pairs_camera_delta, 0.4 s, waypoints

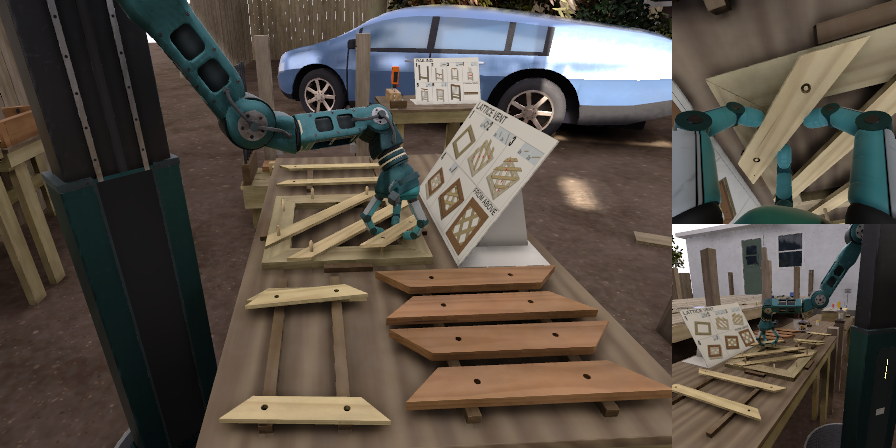R 127 21 926, -1 90 44, -74 -30 60, 47, tips 0 -33 138, 27 16 138, -27 15 138. Base. Camera 1321, -1 -90 -45

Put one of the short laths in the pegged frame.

position x=-1 y=+10 z=+4 grip=-17 thumb thumb_x=+0 thumb_y=+9 thumb_z=-6 index index_x=-5 index_y=-5 index_z=-4 middle middle_x=+5 middle_y=-5 middle_z=-4 | base forward=+0 left=+0 turn_left=+0.0
